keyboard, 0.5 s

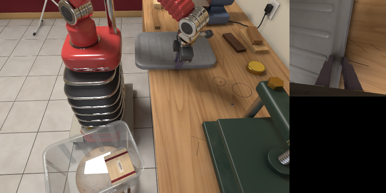R 160 583 673, -2 95 32, 5 32 -95, 24. Camera 1470, 0 78 63, 100 -1 0

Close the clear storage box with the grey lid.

> a15 r41 s4 e3 x24
